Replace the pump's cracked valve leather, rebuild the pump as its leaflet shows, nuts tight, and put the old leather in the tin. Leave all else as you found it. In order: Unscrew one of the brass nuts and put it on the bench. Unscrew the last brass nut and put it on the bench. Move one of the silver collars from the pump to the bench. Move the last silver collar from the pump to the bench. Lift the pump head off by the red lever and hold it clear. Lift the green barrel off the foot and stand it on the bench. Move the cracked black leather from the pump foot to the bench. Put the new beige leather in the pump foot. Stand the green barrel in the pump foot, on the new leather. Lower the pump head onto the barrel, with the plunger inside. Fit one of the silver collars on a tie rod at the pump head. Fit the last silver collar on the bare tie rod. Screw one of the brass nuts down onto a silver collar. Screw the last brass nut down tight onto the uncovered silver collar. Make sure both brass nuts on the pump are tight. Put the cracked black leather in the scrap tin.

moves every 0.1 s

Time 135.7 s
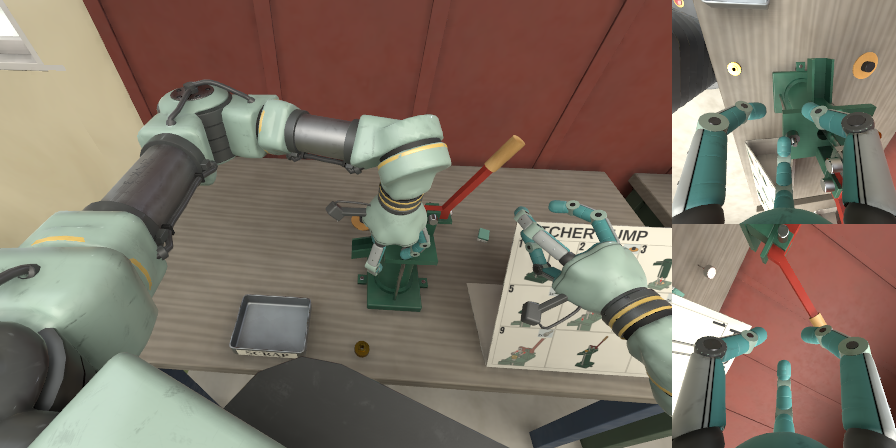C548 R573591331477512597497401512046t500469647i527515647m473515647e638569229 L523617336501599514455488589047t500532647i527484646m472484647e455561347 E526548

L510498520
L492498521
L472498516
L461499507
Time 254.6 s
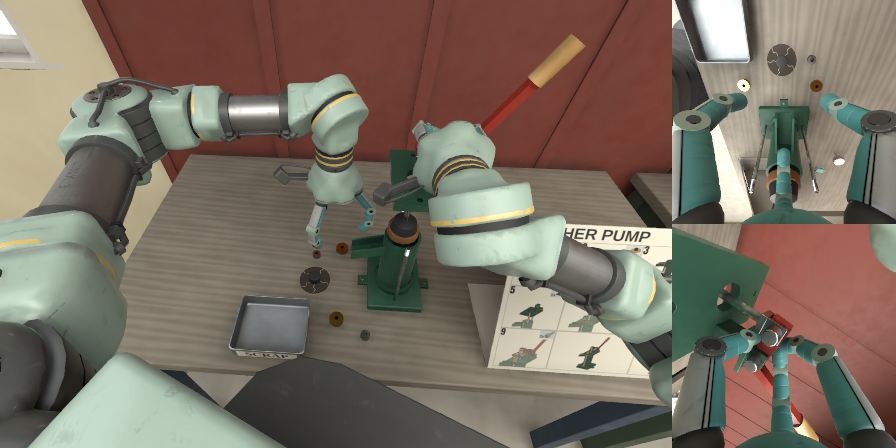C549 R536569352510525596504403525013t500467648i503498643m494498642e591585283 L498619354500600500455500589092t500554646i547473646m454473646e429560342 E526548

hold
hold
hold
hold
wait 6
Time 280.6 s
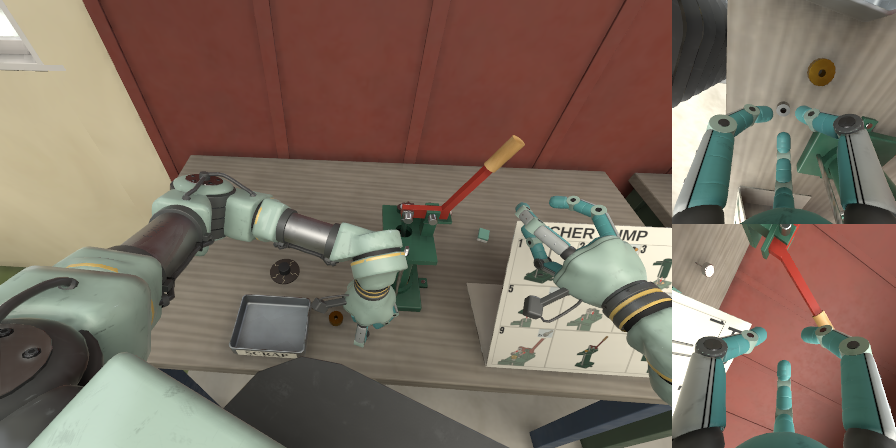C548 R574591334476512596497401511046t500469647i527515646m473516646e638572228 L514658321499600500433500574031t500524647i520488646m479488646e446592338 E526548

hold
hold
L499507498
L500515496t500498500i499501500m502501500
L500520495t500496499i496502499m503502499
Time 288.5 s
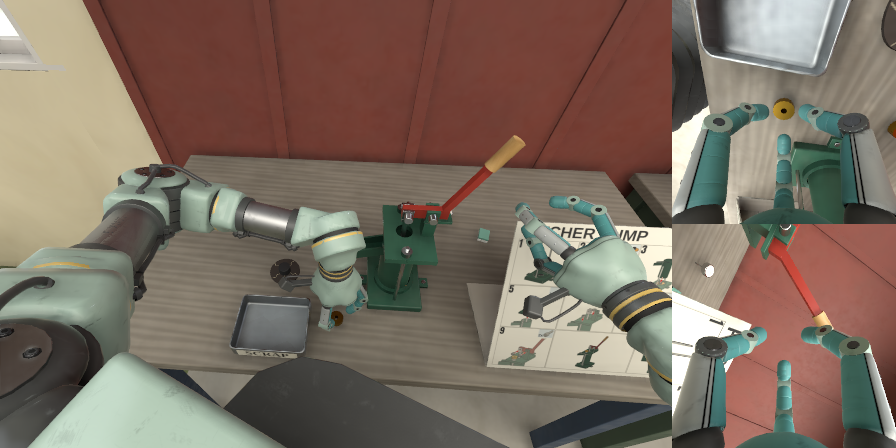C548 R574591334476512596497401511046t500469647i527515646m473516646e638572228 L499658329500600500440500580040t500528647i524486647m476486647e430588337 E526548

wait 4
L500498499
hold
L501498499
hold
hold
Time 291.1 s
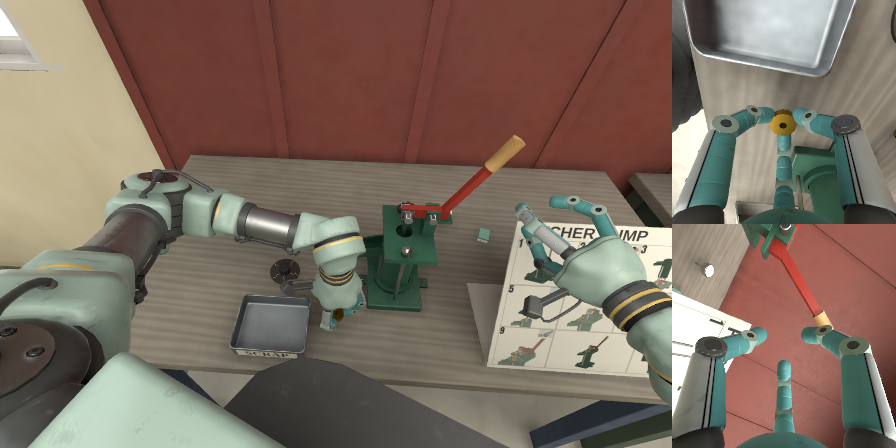C548 R574591334476512596497401511046t500469647i527515646m473516646e638572228 L499658329500600500440500580024t500520646i518490646m483491646e430589337 E526548

L510434507i489507495m510506495
L511432508t500491496i487508493m512506494
L512432510t500489495i486508492m514507493
L514433511i485509492
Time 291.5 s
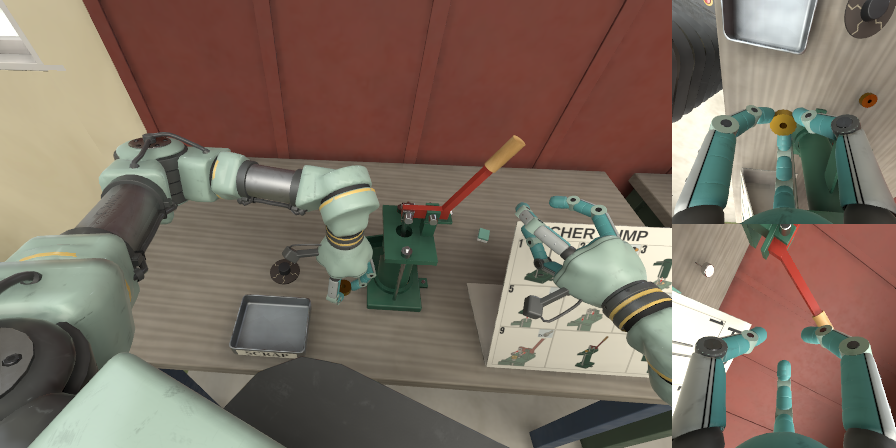C548 R574591334476512596497401511046t500469647i527515646m473516646e638572228 L503636332500600500440500580023t500520646i517490646m483491646e433576342 E526548

L517435513
L523439514m515507492
L535454513
L547470510
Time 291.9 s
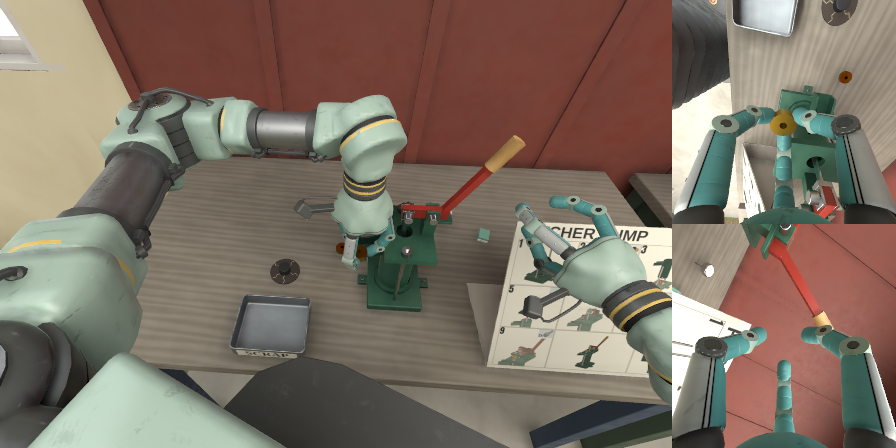C548 R574591334476512596497401511046t500469647i527515646m473516646e638572228 L509617337500600500440500580023t500520646i517490646m483491646e441563346 E526548

L550487506
L545496503
L535500501
L526500500t500491496i488507494m512506494
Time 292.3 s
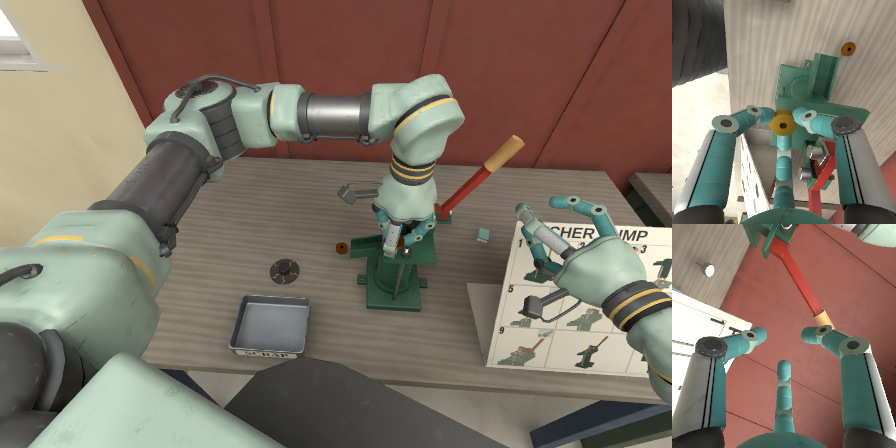C548 R574591333476512596497401511046t500469647i527515646m473516646e637572228 L526613339499600499440500580023t500520646i517490646m484491645e457560347 E526548

L516499500t500493497i490506495m510504496
hold
L502499499
hold
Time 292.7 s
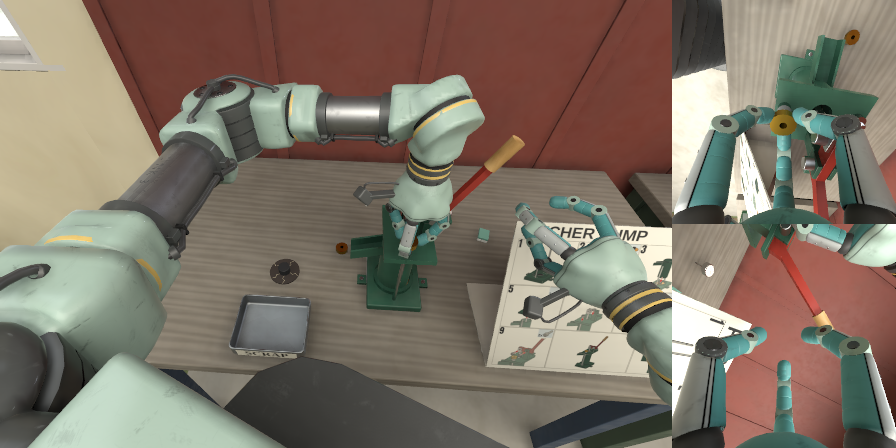C548 R574591333476512596497401511046t500469647i527515646m473516646e638572228 L531613339500600500440500580023t500520646i518490646m483491646e461560346 E526548

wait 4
L498499499
L497499499
hold
hold
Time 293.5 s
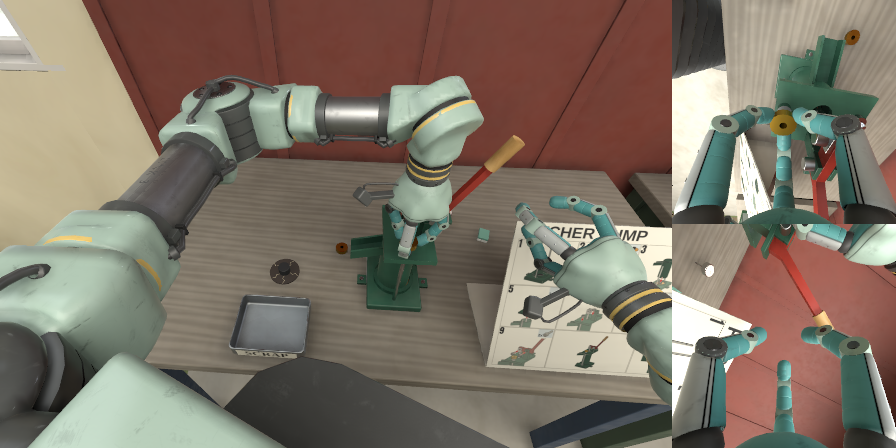C548 R574591333476512596497401511046t500469647i527515646m473516646e638572228 L531613339500600500440500580023t500520646i518490646m483491646e461561346 E526548

hold
L499500499
L499501500
L499502500
L499502500
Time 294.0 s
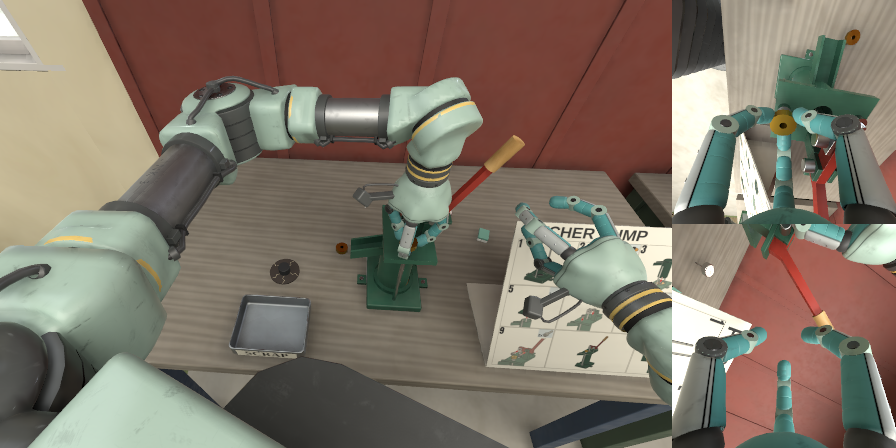C548 R574591333476512596497401511046t500469647i527515646m473516646e638572228 L531613339500600500440500580023t500520646i518490646m483491646e461561346 E526548

L499502499
L499502499
L499502499
hold
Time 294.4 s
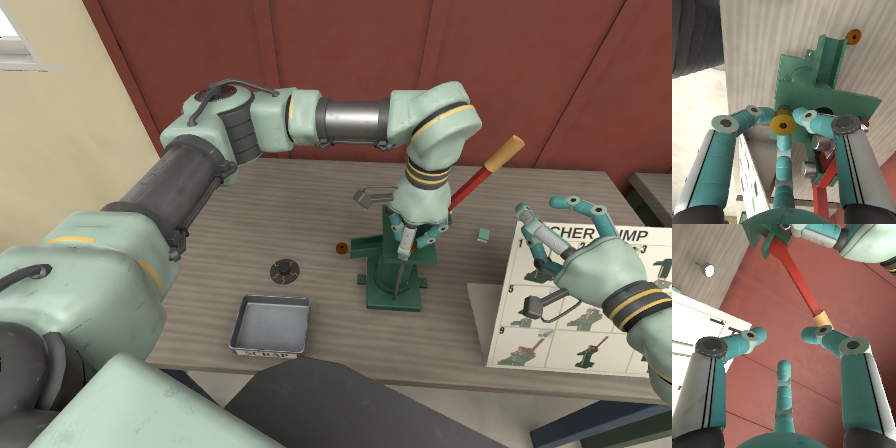C548 R574591333476512596497401511046t500469647i527515646m473516646e638572228 L531615340500600500440500580023t500520646i518490646m483491646e461562346 E526548

L499501499
hold
hold
hold
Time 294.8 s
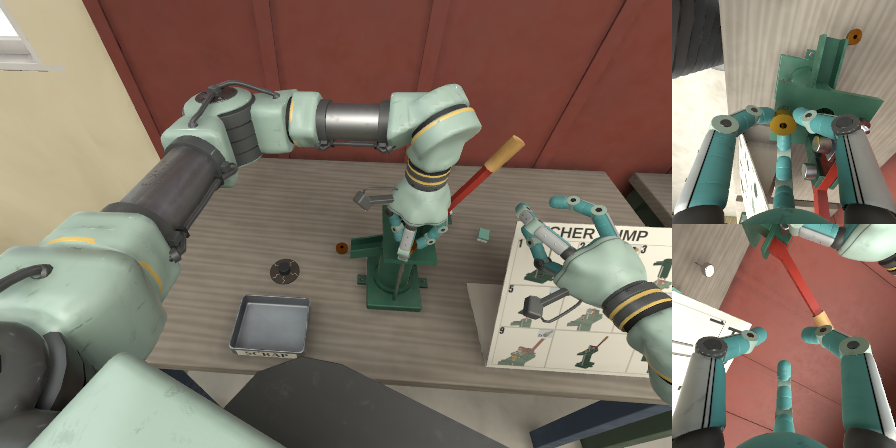C548 R574591333476512596497401511046t500469647i527515646m473516646e638572228 L531615340500600500440500580024t500520646i518490646m483491646e461562346 E526548

L498499499500508500500
L499500499500516500500
L499500499500523500500
L499501499501523500500t500495498i492504497m508504497
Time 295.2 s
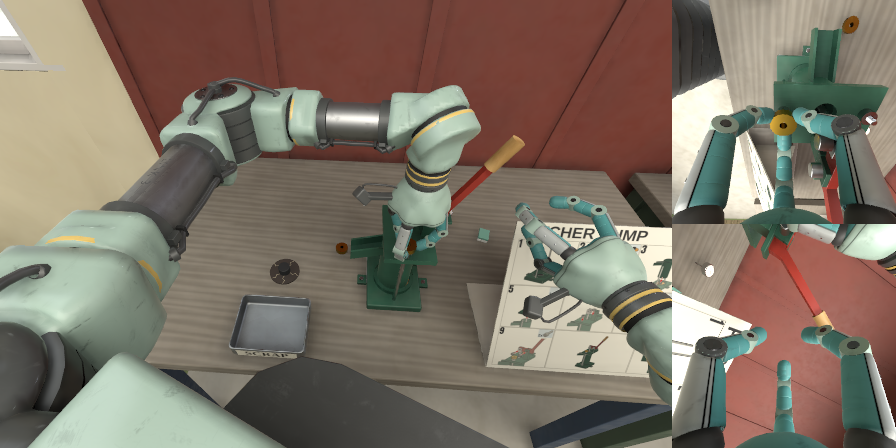C548 R574591333476512596497401511046t500469647i527515646m473516646e638572228 L531616340500600500452500588024t500520646i518490646m483491646e461561346 E526548

L499499498503514499500t500498499i498502499m503501499
L498499498505504499500t500501500i501500500m500499500
L498500498507497499500t500502500i502499500m498498500
L497501498508494499500t500503500i503499500m498497500
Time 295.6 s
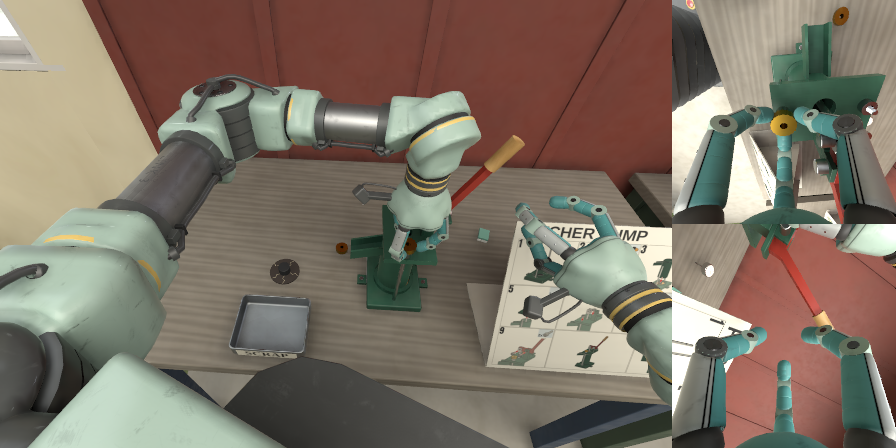C548 R574591333476512596497401511046t500469647i527515646m473516646e638572228 L531616339501600505462496592027t500522646i519489646m482491646e461560346 E526548

L496502498508494499500t500504500i504498500m497497500
L494502496507494499500t500509500i508496500m492494500
L483502490505495500500
L471501485
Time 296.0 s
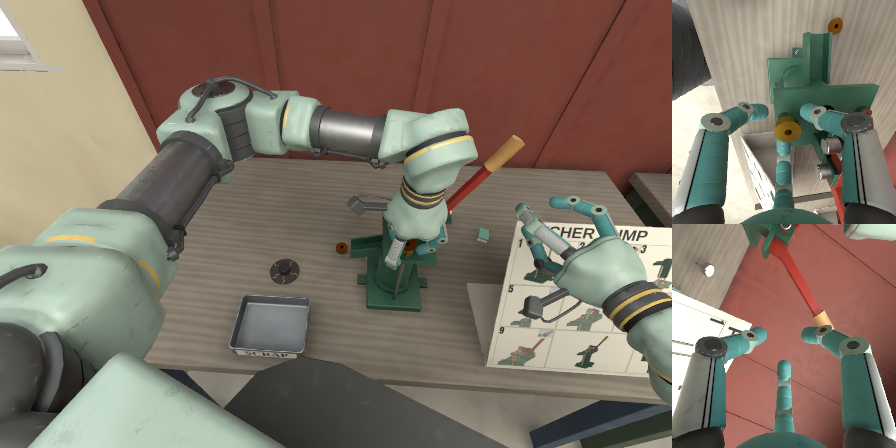C548 R574591333476512596497401511046t500469647i527515646m473516646e637572228 L528617338501599514455488589045t500531646i526485646m473484646e460560346 E526548

L458500487501499500500
L453499496i501499501m500501500
L464499516m504505499
L484499531m502505500
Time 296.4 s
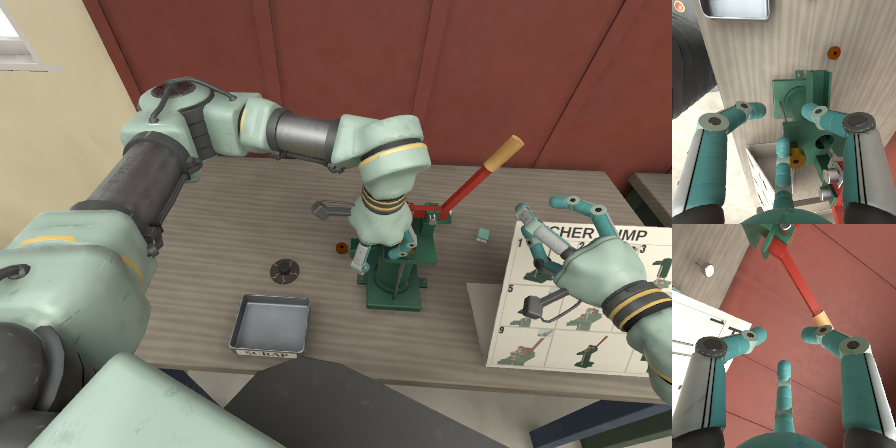C548 R574591334476512596497401511046t500469647i527515646m473516646e638573228 L515617338501599514455488589048t500531646i528484647m473481646e447560347 E526548

L513500528m501503500
L534500515
L541501495m494502501
L534501482m490495503
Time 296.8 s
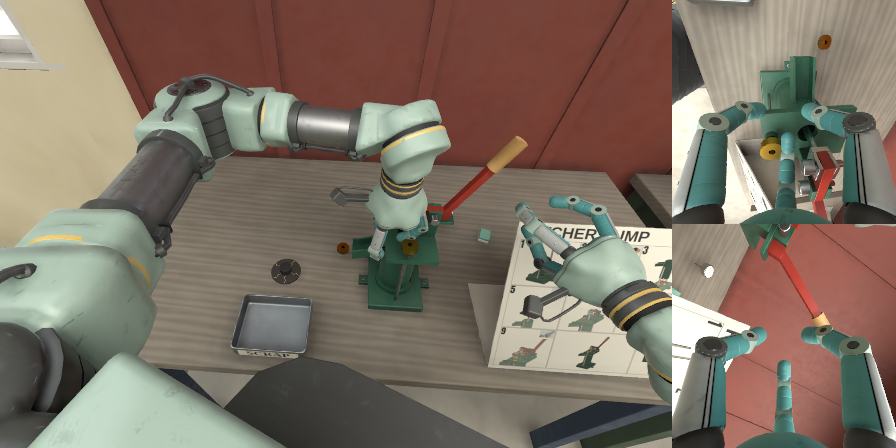C548 R575591334476512596497401512046t500469647i527515646m473516646e638572228 L524617343501599514454488588043t500532646i528484647m475494645e453560346 E526548

L513501473m490492503
L491499472m495489502
L469499479m500489501
L456499492m507492499
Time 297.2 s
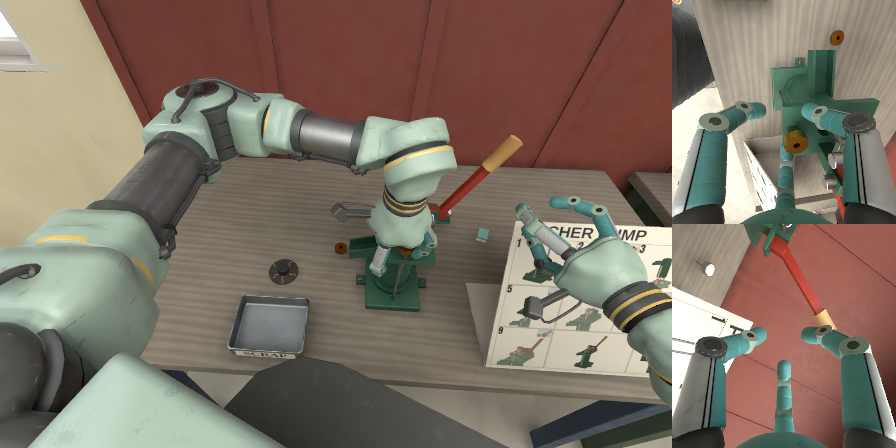C548 R574591333476512596497401511046t500469647i527515646m473516646e637572228 L521617335501599514455488588056t500532646i528484647m460478649e454561347 E526548

L462499514m512500498
L482499531m512506498
L514500529m507504499
L536501515m504505499
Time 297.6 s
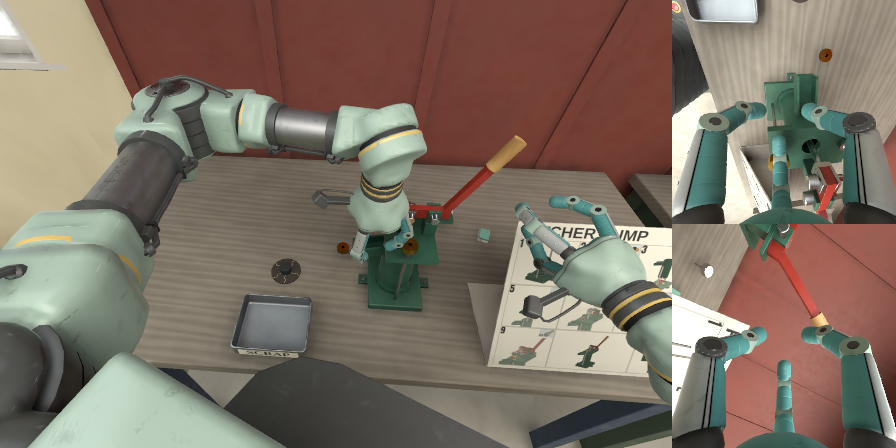C548 R575590334476512596497401511046t500469647i527515646m473516646e639573229 L517617344501599514455488588043t500532646i528484647m482483645e447560347 E526548

L542501495m497505500
L535501481m488497503
L515503472m486489505
L493502470m487487505
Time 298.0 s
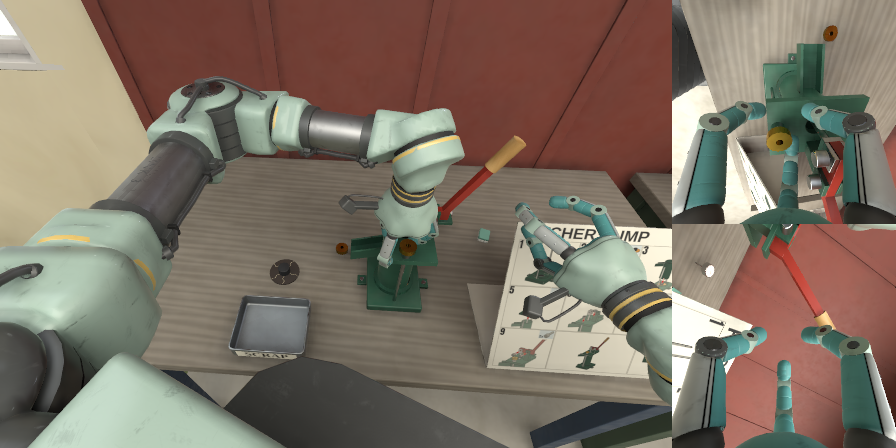C549 R574591333476512596497401512046t500469647i527515646m473516646e637572227 L526618339501599514454488588049t500531646i528484647m467493646e456560346 E526548

L469500477m495486503
L455499490m504490501
L461499513m511497499
L481499531m515503498
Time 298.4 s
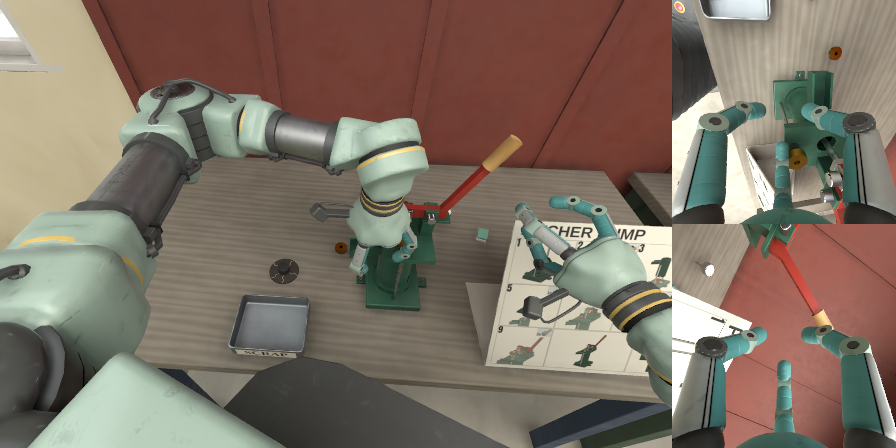C548 R574590334476512596497401511046t500469647i527515646m473516646e638573229 L514618338501599514455488589053t500532646i528484647m467476648e447561347 E526548

L513500530m511504498
L536500517m506507498
L544501496m498506500
R503500499 L537501483m487500503
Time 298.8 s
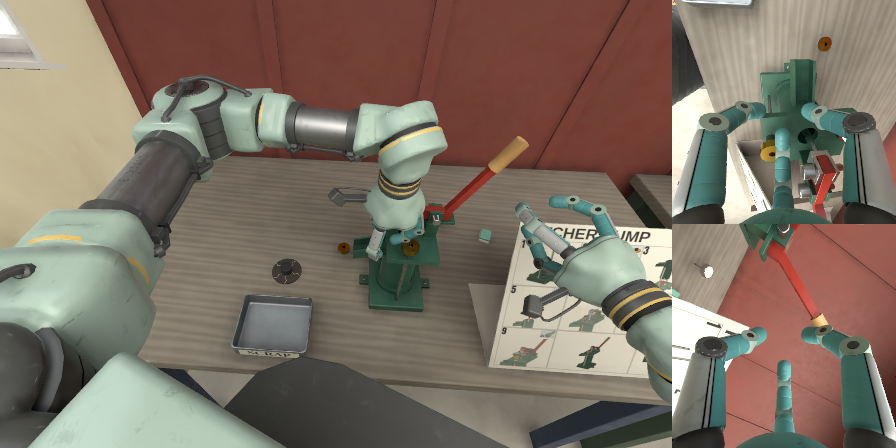C548 R575591334476512596497401512046t500469647i527515646m473516646e639573228 L524617343502599514454489588034t500532646i528484647m488496640e453560347 E526548

L517503473m481490506
L495503470m481481508
L471502475m486476507
L457500485m498477503
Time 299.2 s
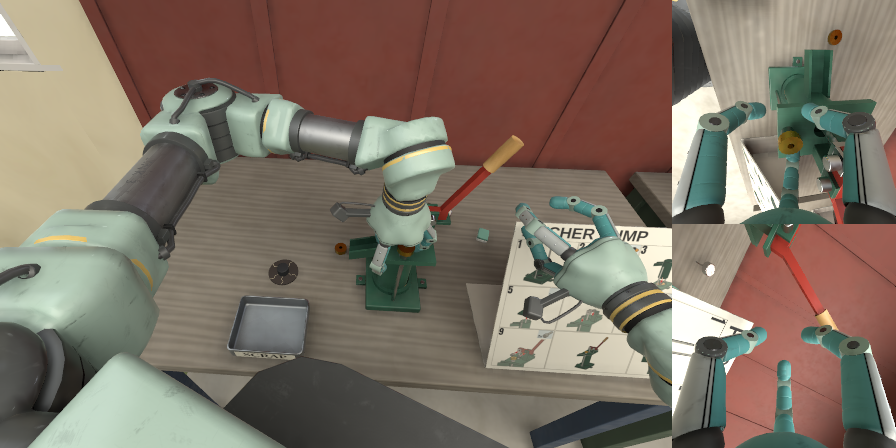C549 R574591333476512596497401511046t500469647i527515646m473516646e636572227 L521618336502599515454488588062t500531646i528484647m450482648e453561346 E526548

L461500508m512485500
L479500527m521500499
L511499530m517506498
L535500517m510511499
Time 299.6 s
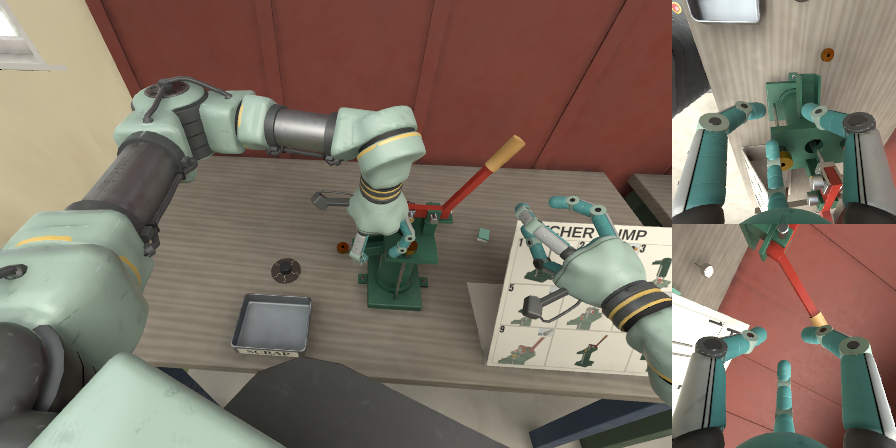C548 R575590334476512596497401511046t500469647i527515646m473516646e639573229 L517617343502599513456489589050t500532646i528484647m481470645e447560348 E526548

L543502499m502514500
L536504487m489511503
L518504480m475504508
L498504478m465496512
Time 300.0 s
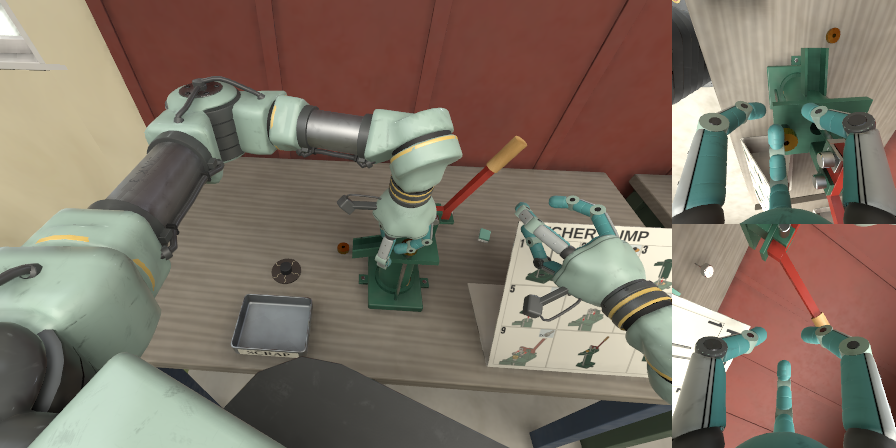C548 R575591334476512596497401511046t500469647i527515646m473516646e638573229 L526617339502599513455489589032t500531646i528484647m500492635e457560347 E526548

L476504484m459490514
L461505495m459485513
L467504516m464488507
L484501531m478496501
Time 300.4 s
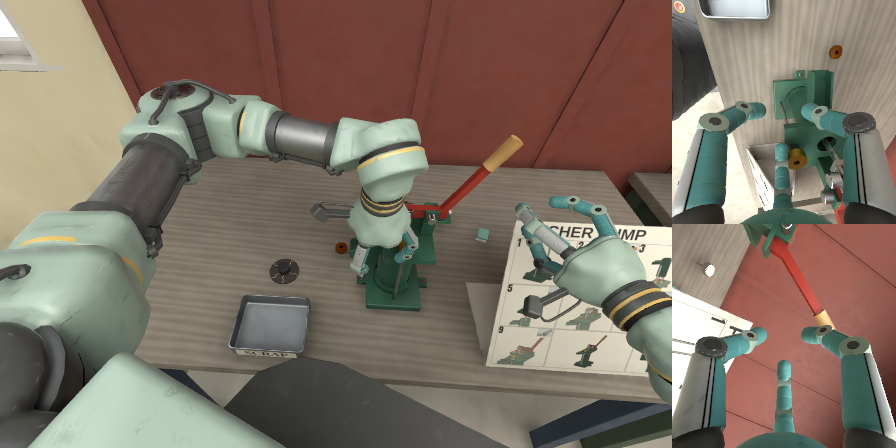C548 R574591334476512596497401511046t500469647i527515646m473516646e638573229 L515618338501599514456488589059t500531646i528484647m460470649e447561347 E526548

L513500529m489504500
L535499519500498500500t500499501i498501500m487508498
L547498505499501498500m495518500
L545496497496504496500m500522500
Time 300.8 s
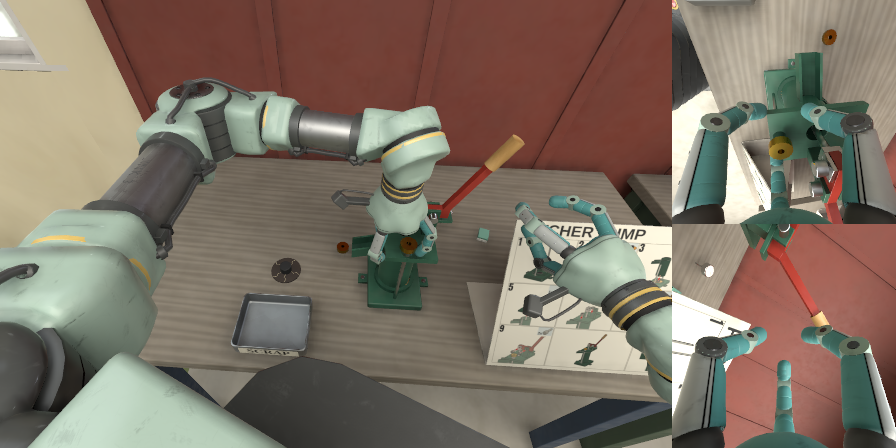C548 R575591335476512596497401511046t500469647i527515646m473516646e638573230 L525618343502599513459490591059t500531647i526485647m457470647e453561348 E526548

L529496491t500499500i498501500m495510500
L513496489497503497500t500494498i494504498m502503499
L502496492t500499500i501500500m503502500
Lt500501500i502499500m511506500
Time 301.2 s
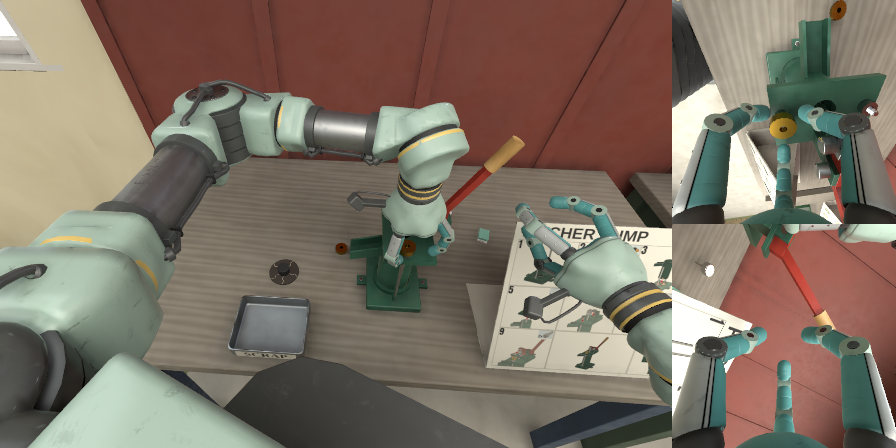C548 R574591333476512596497401511046t500469647i527515646m473516646e637572228 L530617339506599509462494592050t500528646i524486646m462478647e458562346 E526548

Lm510506500
L500499500m510506499
Lt500495498i494503498m504502498
Lt500500501i500500501m503502500
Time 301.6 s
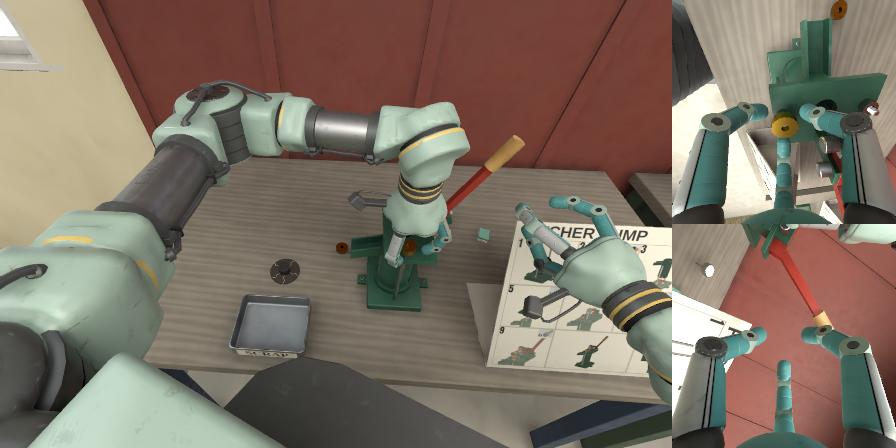C548 R574591334476512596497401511046t500469647i527515646m473516646e638573228 L531617339506599509462494592042t500528646i524486646m472484646e458562346 E526548

Lt500498499i497502499m503502499
Lt500505501i505497501m501500501
L498498498501498501500i504498500
L498499499502496502500m499499501
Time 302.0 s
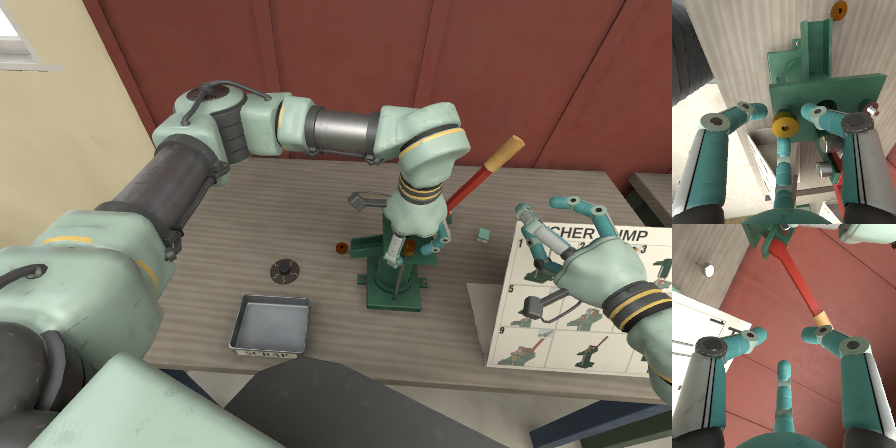C548 R574591333476512596497401511046t500469647i527515646m473516646e638572228 L531617339505599509461494592046t500531647i527485646m473484647e458562347 E526548

L499500499503495502500
L498500500503495502500
L498500499503495502500
L490499494503496502500
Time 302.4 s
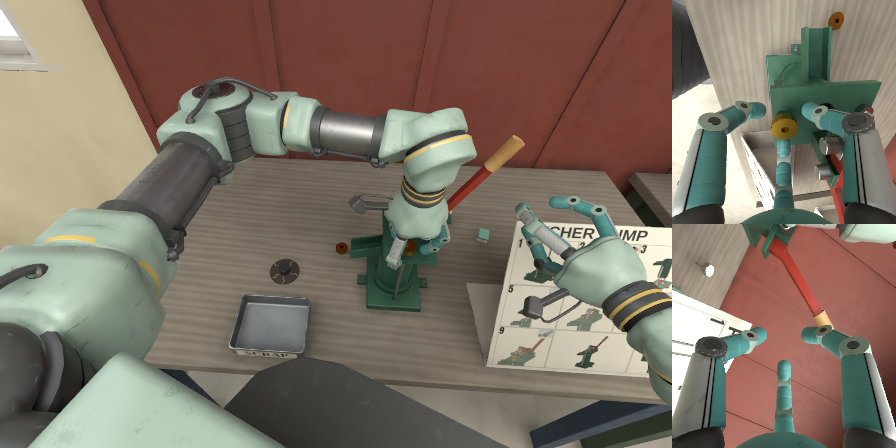C548 R574591333476512596497401511046t500469647i527515646m473516646e638573228 L530618339502599513456489589048t500532647i528484647m472484647e460561346 E526548

L479499487
L464499485
L453500490
L456500506
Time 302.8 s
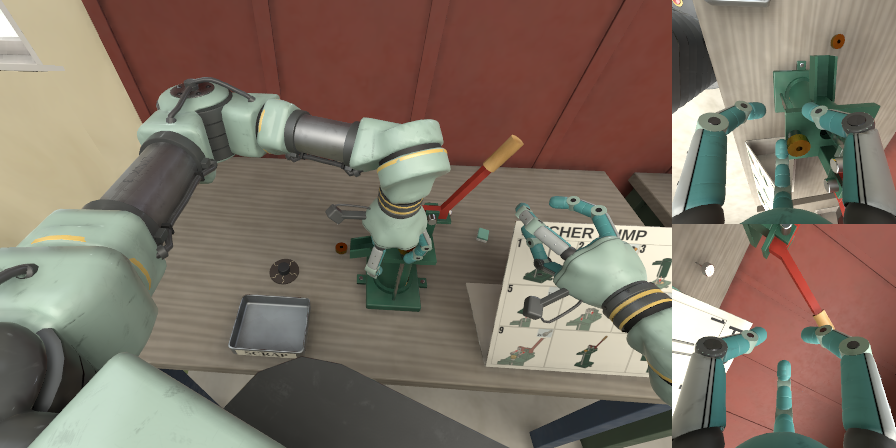C548 R574591333476512596497401511046t500469647i527515646m473516646e637573228 L519618335501599514455488588050t500532647i528484647m470480647e453561347 E526548

L471500526m505506498
L498499531m502504499
L525500523
L540500504m497504500
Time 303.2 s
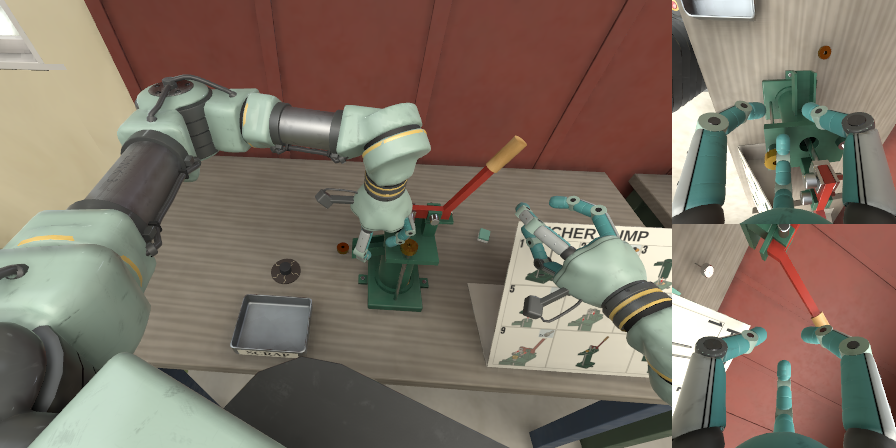C548 R575591334476512596497401511046t500469647i527515646m473516646e639573228 L519617344502599514455488588042t500532647i528484647m479489644e448560347 E526548

L540501487m494500501
L524501476m493494502
L502500471m493493503
L479499475m497491502
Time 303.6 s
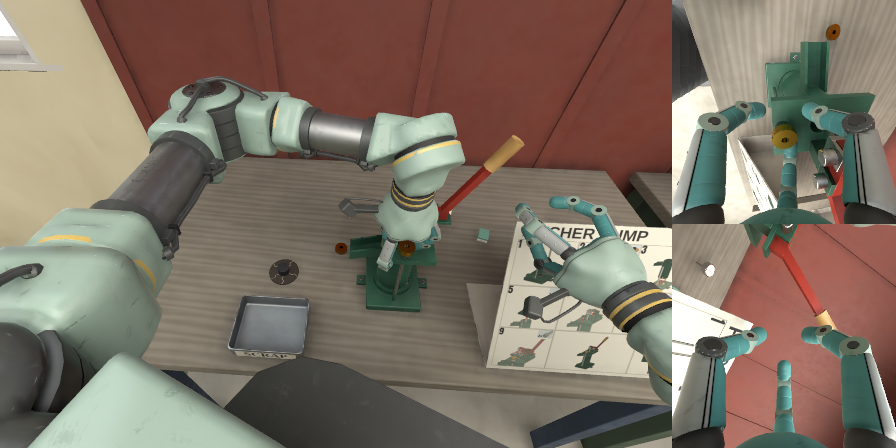C548 R574591333476512596497401511046t500469647i527515646m473516646e637572227 L525618338501599514455488588052t500532647i528484647m463489647e456560346 E526548

L459499484m503493501
L456500503m510496499
L468501524m518502498
L496500533m515506497
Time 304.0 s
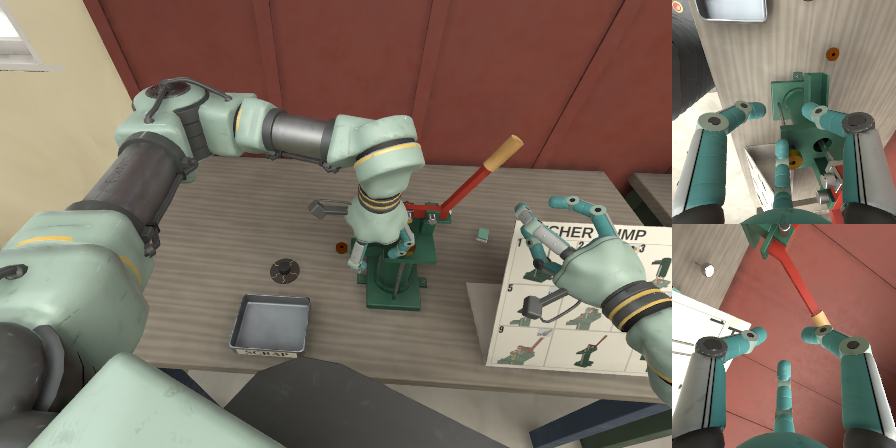C548 R574590334476512596497401511046t500469647i527515646m473516646e638573229 L514618340502599514455488589050t500532647i528484647m472478647e446561347 E526548

L526500524m509505498
L541501505m505504499
L541501487m498500501
L524502475m491495503
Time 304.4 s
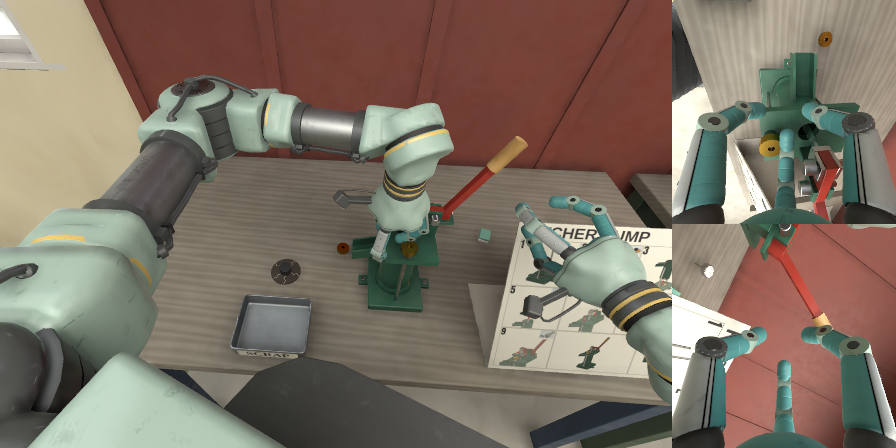C548 R574591334476512596497401512046t500469647i527515646m473516646e638572227 L525618343502599514454488588038t500532647i528484647m484497642e454560346 E526548

L503501469m487487506
L481501471m490481505
L461500479m498478503
L457500497m511482500
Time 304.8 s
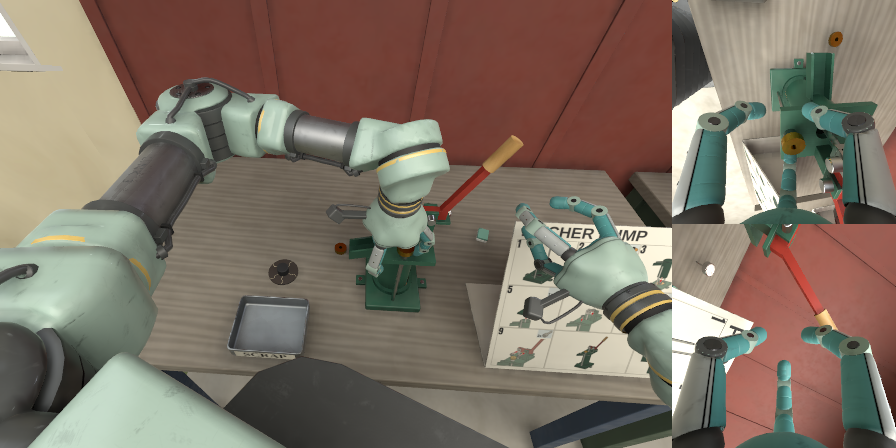C549 R574591333476512596497401511046t500469647i527515646m473516646e637572227 L521618336502599515454488588061t500532647i528484647m451483648e452561346 E526548

L467501520m522494498
L493500532m523507497
L524500524m514504497
L543500507498502500500t500498500i498501500m500512500
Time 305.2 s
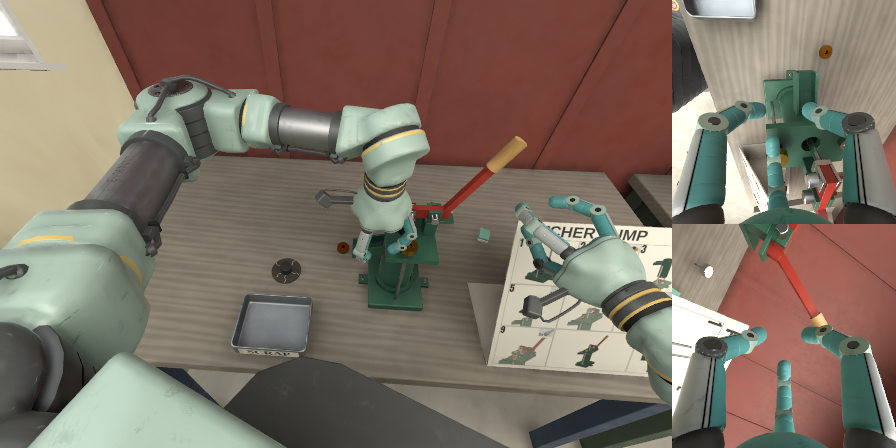C548 R575590334476512596497401511046t500469647i527515646m473516646e639573229 L519618344502599513456489589045t500532647i528484647m489475642e448560347 E526548

L548500491496506498500m491511502
L541498486496508497500t500492498i491505498m484509505
L527501487497506498500t500499500i499500500m476496510
L517500492m471489513
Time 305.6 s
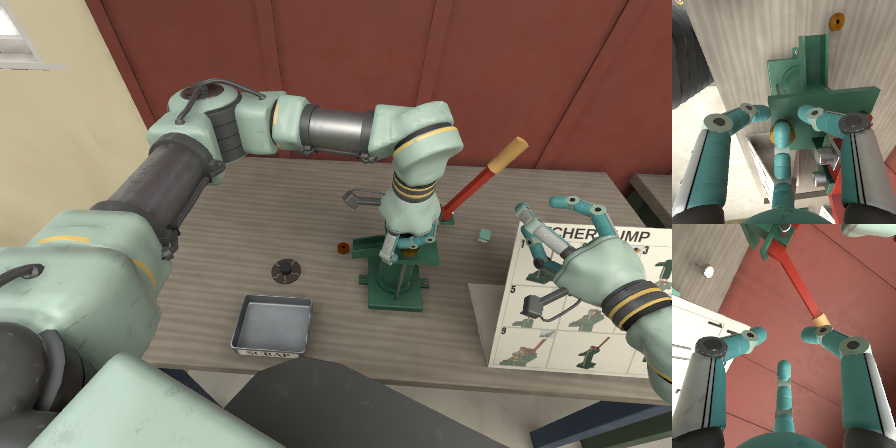C548 R575591334476512596497401512046t500469647i527515646m473516646e639573228 L528618340504600508461494592021t500527646i523487646m502499631e457561347 E526548

Lm464485517
Lm459482518
Lm454479518
Lm449475517
